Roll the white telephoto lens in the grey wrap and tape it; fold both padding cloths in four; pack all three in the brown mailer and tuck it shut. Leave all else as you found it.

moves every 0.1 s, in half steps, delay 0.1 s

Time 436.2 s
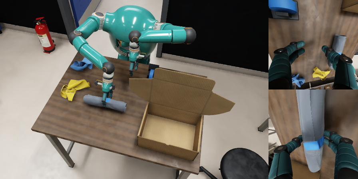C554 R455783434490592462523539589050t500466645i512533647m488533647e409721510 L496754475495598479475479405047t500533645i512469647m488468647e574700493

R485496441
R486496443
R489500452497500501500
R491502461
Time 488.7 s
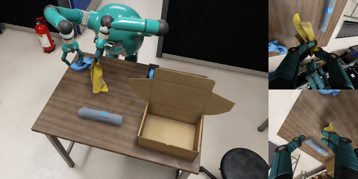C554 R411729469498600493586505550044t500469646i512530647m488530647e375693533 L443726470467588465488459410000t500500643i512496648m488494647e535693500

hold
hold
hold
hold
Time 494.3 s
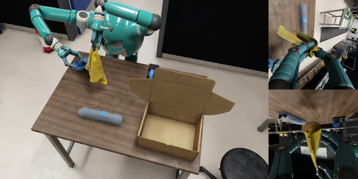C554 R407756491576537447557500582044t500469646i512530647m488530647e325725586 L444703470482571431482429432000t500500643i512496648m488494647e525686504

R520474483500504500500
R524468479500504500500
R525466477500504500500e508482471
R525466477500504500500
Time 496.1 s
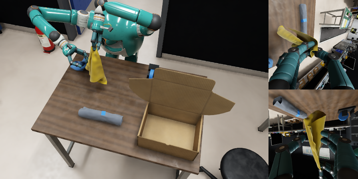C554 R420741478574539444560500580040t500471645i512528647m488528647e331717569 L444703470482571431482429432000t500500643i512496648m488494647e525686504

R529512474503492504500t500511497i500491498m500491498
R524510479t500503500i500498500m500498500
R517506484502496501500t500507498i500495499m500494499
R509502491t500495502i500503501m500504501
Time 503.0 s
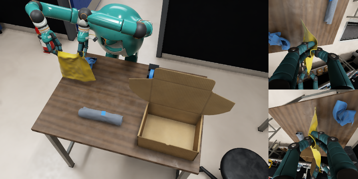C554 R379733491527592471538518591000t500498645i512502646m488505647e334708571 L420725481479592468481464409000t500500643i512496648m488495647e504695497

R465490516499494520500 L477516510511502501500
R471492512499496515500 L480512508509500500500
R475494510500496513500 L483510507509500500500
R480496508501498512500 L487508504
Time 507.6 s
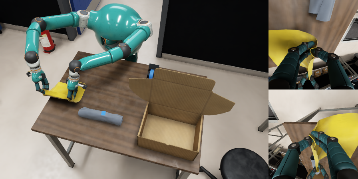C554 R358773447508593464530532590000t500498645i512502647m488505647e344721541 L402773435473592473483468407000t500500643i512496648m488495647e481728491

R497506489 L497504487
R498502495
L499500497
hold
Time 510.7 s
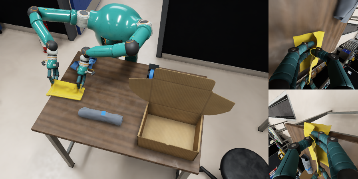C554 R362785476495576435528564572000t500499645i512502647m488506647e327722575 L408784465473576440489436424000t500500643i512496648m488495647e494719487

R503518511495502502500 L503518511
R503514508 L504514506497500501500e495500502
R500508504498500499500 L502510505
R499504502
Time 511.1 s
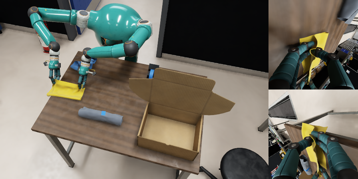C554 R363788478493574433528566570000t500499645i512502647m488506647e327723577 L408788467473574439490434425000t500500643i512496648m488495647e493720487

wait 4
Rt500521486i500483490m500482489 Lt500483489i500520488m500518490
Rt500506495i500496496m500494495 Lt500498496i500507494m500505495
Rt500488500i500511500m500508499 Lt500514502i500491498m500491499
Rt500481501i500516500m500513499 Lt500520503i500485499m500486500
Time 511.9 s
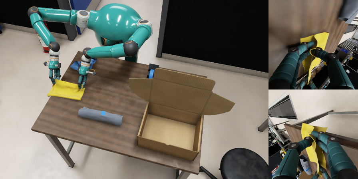C554 R362789479494574433528566570000t500499644i512503646m488506647e327724577 L408788468473574438490434425000t500500642i512495647m488495647e493720488

Rt500478502i500519501m500514500 Lt500523505i500483500m500485501
Rm500510500 Lm500491501
Rt500495500i500505500m500504500 Lt500505500i500496500m500497500
Rt500501500i500500501m500500501 Lt500499500
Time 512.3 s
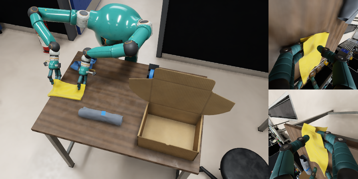C554 R362789479494574433528566570023t500479645i512519646m488519646e327724577 L408788468473574438490434425023t500521646i512481646m488481647e493720488

Ri500498500m500499500 Lt500498500
hold
Rm500499500 Li500501501
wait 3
R502498505 L502498505
R501498512 L505498512
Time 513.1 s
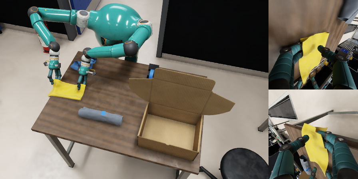C554 R362789479494574433528566570022t500480645i512519646m488519647e327724577 L408788468473574438490434425023t500521646i512481647m488481646e493720488

R499496520 L508496515
R499494524 L511492519
R497490528502500501500 L515488523
R492484532504500500500 L518482525503500499500
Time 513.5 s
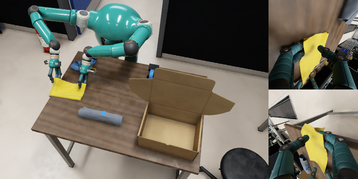C554 R362788482494573432528566569022t500480645i512519646m488519647e326724581 L410788470473574438490434425023t500521646i512481647m488481646e493719488

R489476535508498497500 L521474524508500497500
R484468532511498497500 L525466522511502497500
R482470522511500492500 L523466512511502497500
R480474512511504488500 L521468504511502497500
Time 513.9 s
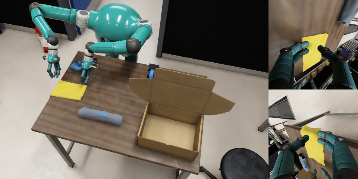C554 R361784489495576435528563572022t500480645i512519646m488519647e326723589 L414783476474576441489437423023t500521646i512481647m488481646e498715488

R481478506510504485500 L518472500511502497500e528478503
R480480503508504484500 L517472498511502497500
R481480506508504484500 L515472497511500497500
R482480504508504484500 L514472498511500497500
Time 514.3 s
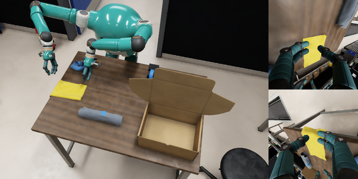C554 R357778491501581442535555576022t500480645i512519646m488519647e326723593 L418776477474581448487444419023t500521646i512481647m488481646e504711488

R483484502508506484500 L513476497513502497500
R483486502510506485500 L513478497511502497500
R486490502509504487500 L510480498510502498500
R487492500506504488500 L507482499508502497500
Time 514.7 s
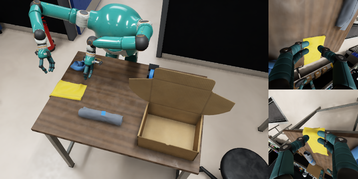C554 R352774493509584447545544578022t500480645i512519646m488519647e326722595 L422770477476587456484452414023t500521646i512481647m488481646e508709488

R488496501505504489500 L505486498508500497500
R491496500505502491500 L503488499505500498500
R494498499504500493500 L503492499503500499500
R496500500504500497500 L501494498503500499500
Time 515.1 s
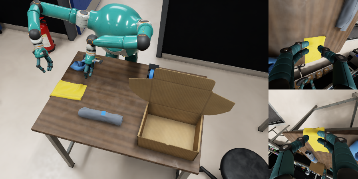C554 R350773493516586451550536579022t500480645i512519646m488519647e326722594 L423767477477589461483457411023t500521646i512481647m488481646e510708488

R497502501503502499500
L500500500
R500500500
hold
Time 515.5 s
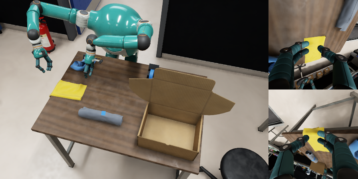C554 R350773493517586452551534579022t500480645i512519646m488519647e326722594 L423766476477590462483458411023t500521646i512481647m488481646e510708488

hold
R508500497501498503500 L496504498501500498500
R516500495502496505500 L492510498
R522502491503496508500 L489516499502500496500
R528504490503494511500 L485518499502500496500
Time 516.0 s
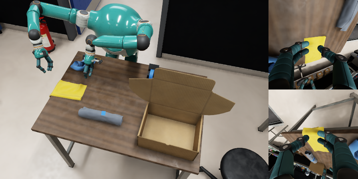C554 R351773492516587453549535580022t500480645i512519646m488519647e326722592 L422767476478590463483459411023t500521646i512481647m488481646e509709488

R539506486506492514500 L480524499503500495500
R543510482507492517500e508484446 L479528498503502495500
R543514482509492518500e510480445 L477532497504502493500
R543516482507490517500 L478532495502500492500
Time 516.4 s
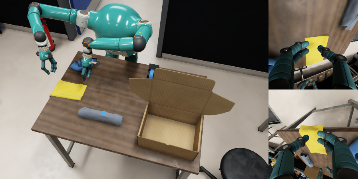C554 R358774490510589456543536583022t500480645i512519646m488519647e327720584 L419771476481591464481461410023t500521646i512481647m488481646e503711488

R542520483507490517500 L479534496501500494500
R540524483507492517500 L479534496503500495500
R539528482508492515500 L482536495501500494500
R536534483507494513500 L482534495501500494500e468512506
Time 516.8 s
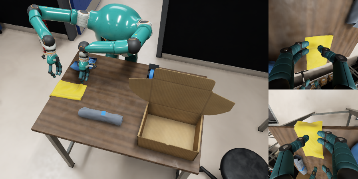C554 R368779486500593462531536588022t500480645i512519646m488519647e330717571 L414780475486593467479464409023t500521646i512481647m488481646e496716488

R531534484504496509500 L484530496501500494500
R523532487503498508500 L488526496500500496500
R516526490504498506500 L492520498499500497500
R513520493502498505500 L494514499499500497500
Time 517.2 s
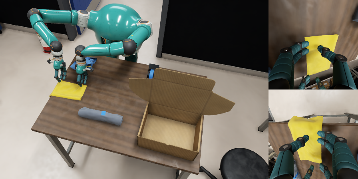C554 R374786482494594466525535590022t500480645i512519646m488519647e334717560 L411786474490594467477466409023t500521646i512481647m488481646e490719489

R506510496 L496508498
hold
hold
hold
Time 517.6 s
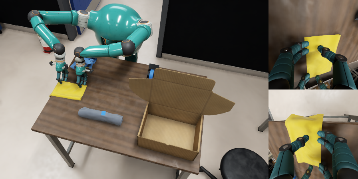C554 R376789481492594467524534591022t500480645i512519646m488519647e335717557 L410788474492594467477466409023t500521646i512481647m488481646e488720489

R501502498 L500502500
R499506497 L499506497
R499510497 L499508497
R499510497 L498510499
R500508500 L500508500
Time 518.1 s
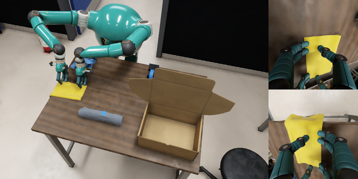C554 R376790481492594467524534591022t500480645i512519646m488519647e335718557 L410789473492594467477466409023t500521646i512481647m488481646e488721489

R500506500 L500506500
hold
Li500499500
Ri500501501m500502501
hold
R499502497 Lm500499501
R498502495i500502501 L500504496
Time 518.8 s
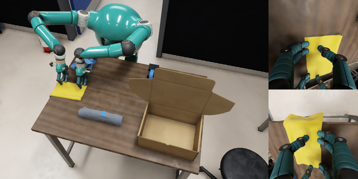C554 R376791481492594467524534591021t500480645i512518646m488518646e335718556 L410790473492594467477466409022t500521646i512482646m488481646e488721489

R499502493m500502501 L497502492i500498500
R499504493 L498502490
R497504492m500502500 L497504492
R497502492 L497504492m500498501
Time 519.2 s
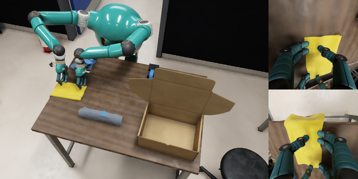C554 R376791480492594467524534591022t500480645i512519647m488519647e335718556 L409790472492594467477466409022t500521646i512481646m488482646e488722489

R497502492m500503500 L497502492
R498502490i500502500 L498502490i500499501
R498502490 L498504490
R497504492m500501501 L497504492
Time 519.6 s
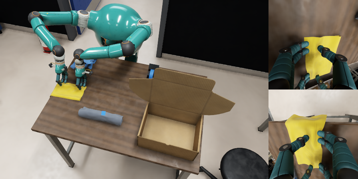C554 R375790478492594467524534591023t500480645i512519647m488520646e336718555 L409790471492594467477466409023t500521646i512480646m488481647e487722489

R497502492 L497502492
R497502492 L497502492m500498501
R497504492m500500501 L497504492m500498501
R497504492 L499502493
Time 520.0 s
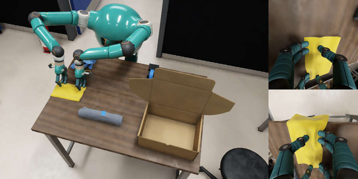C554 R375790477492594467524534591023t500480645i512520646m488520647e336719554 L409790469492594467477466409023t500521646i512480647m488481647e487722489

Ri500501501 L499502493
R498502495 Lm500498500
R499502497i500500501
Li500500501m500498500
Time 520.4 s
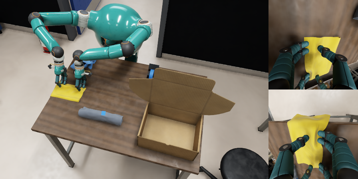C554 R375790476492594467524534591023t500480645i512520647m488519647e336719553 L409790468492594467477466409023t500521646i512480647m488481647e487723489

Rm500501500
Li500500501
Li500499500
Ri500501500 Li500499500
R499496497 L498496499
R500484496 L497484496i500499500
R501478489 L494476490m500499500
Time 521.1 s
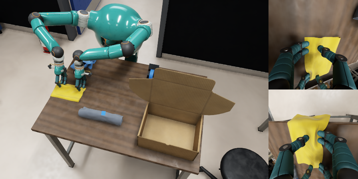C554 R374790476492594467524534591023t500480645i512519647m488519647e336719553 L408790468492594467477466409023t500521646i512481647m488480647e487723489

R498480481i500499500m500499500 L491478482m500501500
R496486469 L487486469
R493492456 L483494455497502501500
R492500451497500501500 L481500450m500501500
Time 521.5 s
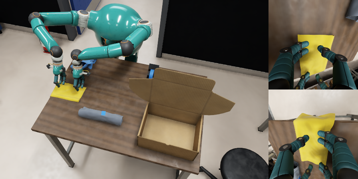C554 R374786472492594467524534591022t500480645i512519647m488519647e338718551 L407786464492594467477466409023t500521646i512480647m488480647e485722490

R491504452 L482504452497500501500
R493510461495500502500 L484508460
R497516471 L488514471496500503500
R498514483 L493514483
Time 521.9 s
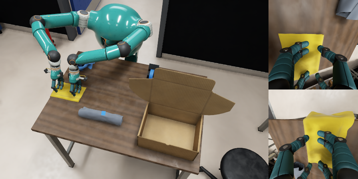C554 R372787462491593465523536590022t500480645i512519647m488519647e341720546 L403786454491593466476464410023t500521646i512480647m488481647e481726491

L498508495497500501500
L500502500498500499500
hold
hold
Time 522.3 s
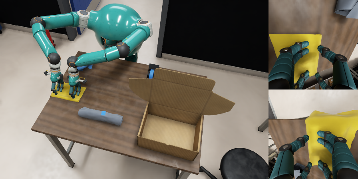C554 R372789459491593464523537590022t500480645i512519647m488519647e342721544 L402788452491593464477463410023t500521646i512480647m488481647e480727491

R500504500 L500502500
R500508500 L500508500
R500512500 L500512500
R500514500 L500514500
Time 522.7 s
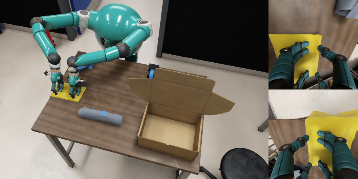C554 R372789460491593464523537590022t500480645i512519647m488519647e342721544 L402788452491593464477463410023t500521646i512480647m488481647e480727491

R500512500 L500512500
R500510500i500501500m500501500 L500510500
Ri500502500
Ri500503501m500503501
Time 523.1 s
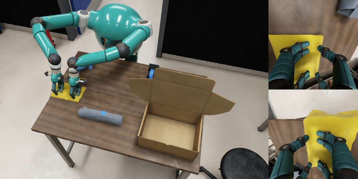C554 R372791460491593464523537590020t500480645i512517646m488517646e341722544 L402790452491593464476462410021t500521646i512482646m488482646e480728491

Ri500504501m500504501 Lm500498501
Li500497501
R500508496i500505501m500505501 L500506496m500497501
R498508495i500505502m500505502 L499506493i500496501
R497508492i500505502m500505502 L497508492m500497501
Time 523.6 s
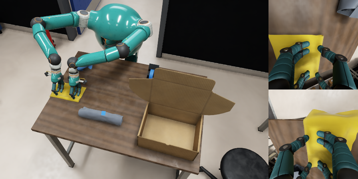C554 R372791460491593464523537590020t500480645i512517646m488517645e342722544 L402790452491593464476463410021t500521646i512482646m488482646e480728491

R496508491i500505502m500505502 L497508492i500497502m500497501
R496508491 L498508490i500497502m500497501
R496508491 L497508489
R496508491m500504502 L498508490m500497501
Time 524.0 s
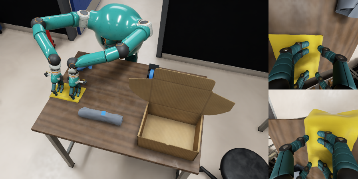C554 R372790458491593464523537590022t500480645i512519646m488519646e342722543 L402790451491593464476463410022t500521646i512481646m488481646e479729491

R496508491 L498510490i500496501
R497508492
L498508495
hold
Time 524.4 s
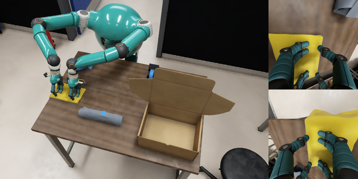C554 R372790457491593464523537590023t500480645i512520647m488520647e343722542 L401790450491593464476463410022t500521646i512481646m488481646e478729492

Ri500502501m500502501
hold
Ri500501501 Li500497502
Lm500498501
R498504499 L501504498
R497494501499502497500 L503494499
R495480504498502495500i500501501m500502501 L504482502
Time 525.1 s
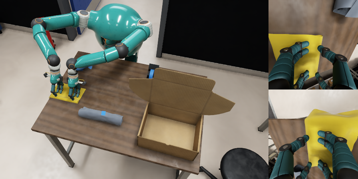C554 R372790457491593464523537590023t500480645i512520647m488520647e343722542 L401790449491593464476463410023t500521646i512481647m488480647e478729492

R494464508499504493500m500500501 L504468506502500501500m500501500
R495462511501506489500i500499499m500498499 L504462509i500501499
R494476512503508486500i500498499 L509468509504500502500i500502498m500502499
R489488512502512483500 L512474508505498503500
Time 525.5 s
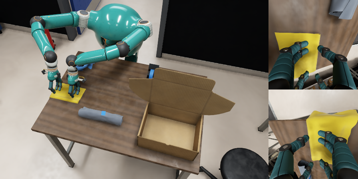C554 R371783459496593464529535589024t500480645i512520647m488520647e341721545 L402783451490593465476463410024t500521646i512479648m488480647e480726492

R486494515504516479500 L513476509505500503500i500501499
R483494516505518478500 L515476510504500505500
R483494516505518478500 L517478511504500505500
R483496516506520476500 L520480510504500505500
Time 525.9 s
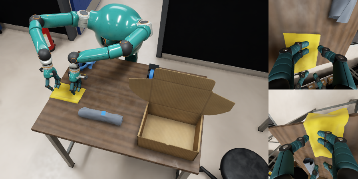C554 R368782462506594467544527585022t500480645i512519647m488519647e338721550 L405778453487594468478466409023t500521646i512480646m488481646e484722490

R481498515506518476500 L520484510504500505500
R478498516505518478500 L518484509504500505500
R478498516505518478500 L518486509504500505500
R479498514506518476500 L520488508504500505500
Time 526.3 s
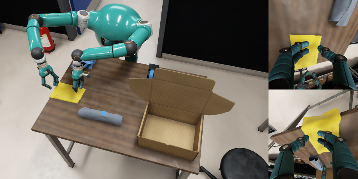C554 R364781466518593469559515579022t500480645i512519647m488519647e334723555 L409774455484594471479468408023t500521646i512480646m488481646e491720488

R479498514506518476500 L521490507504500505500
R479500514505518478500 L521490507506500505500
R479500514505518478500 L520490508506502505500
R481500515507518477500 L519490507504502505500
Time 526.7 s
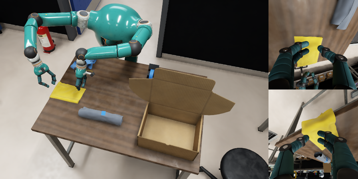C554 R359781469530590469571501570022t500480645i512519647m488519647e332725560 L414772457480595474480471407023t500521646i512480646m488481646e498719487

R481500515506518476500 L519490507504500505500
R483500516505518478500 L519492507504500505500
R485500517505518478500 L519492507504500505500
R486500515506518476500 L517490506504500505500
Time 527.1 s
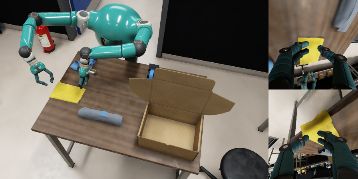C554 R356780472541585468579485560022t500480645i512519647m488519647e329726564 L418770459477595477480473406023t500521646i512480646m488481646e504718485

R487502516506518476500 L515490506504500505500
R487502516507518477500t500497501i500502500m500502500 L515490506504500505500t500501500m500499500
R490502515508514475500 L515490506504500505500
R491504513508512475500t500496500i500504500m500504500e497502510 L515490506504502505500i500499500m500498500
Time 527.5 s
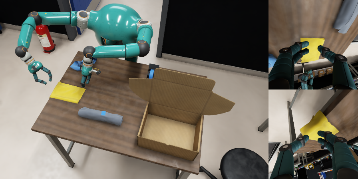C554 R353781475551579466582468548024t500479646i512520647m488520647e328728569 L421767460473594480481475405023t500521646i512480646m488481646e510718485

R490506515508512475500t500497500 L515490506504502505500t500501500
R492504516508514475500t500496500i500505500m500505500 L513490505504500505500t500501500i500498500
R491508518508514475500 L512490506505500503500t500501500m500499500
R492510516508512475500t500495500i500505500m500505500 L512488506504502505500t500502500i500498500m500499500
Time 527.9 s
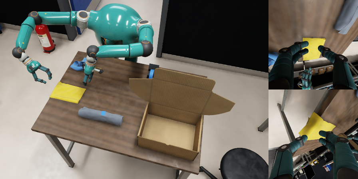C554 R352781479562570465578450537033t500475646i512524647m488524647e327729571 L424765461470594483482477404026t500522646i512479646m488479646e514717485

R492510516509512473500m500503500 L513490505504502505500t500501500m500499500
R492510516507512472500t500495500i500504500m500504500 L513490505504500505500t500502500m500498500
R492512516507512474500 L512490506504500505500t500501500i500499500
R492514516508514475500t500496500i500504500m500504500 L513490505t500501500i500499500m500498500
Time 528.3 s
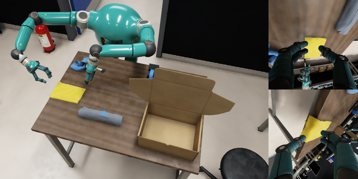C554 R350783482572559463569433527042t500470646i512529647m488529647e326731574 L427763463467593486482480404029t500524646i512478646m488478647e519717485

R492514516508514475500 L513492505503502504500t500501500i500499500
R492516516509512473500t500496500i500505500m500505500 L513490505504502505500t500502500i500498500
R494518517509512473500 L512492504504500505500m500499500
R496518516508512475500t500495500i500505500m500505500 L511492505504500505500i500498500m500498500
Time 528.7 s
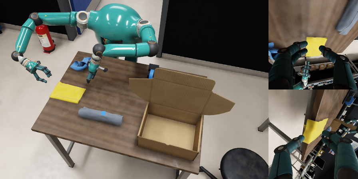C554 R348786485578547459557419516050t500466646i512533647m488533647e325734576 L430761464464593489481481404032t500525646i512476647m488476647e523717485

R495518518508512475500 L511492505504502505500
R496518516508512475500t500495500i500504500m500504500 L512492504504502505500t500501500
R496518516508514475500t500497500m500503500 L512494504504500505500i500499500m500499500
R496520516508514475500t500496500i500504500m500505500 L512492504504500505500t500502500i500498500m500499500
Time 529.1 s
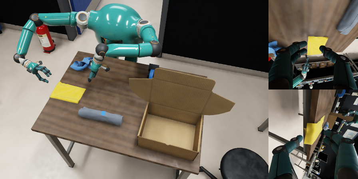C554 R347790489582535454542409506059t500461646i512537647m488537647e324737578 L432759465460591492481484403034t500526646i512475647m488475647e527718485

R498522517509512473500 L510492503505502503500m500499500
R499520515508512475500t500496500i500504500m500504500 L508494502504502502500m500498500
R500518513507510479500 L508496502503500504500m500499500
R500514513505508482500t500497500i500504500m500503500 L507496504503500504500t500501500i500499500m500499500
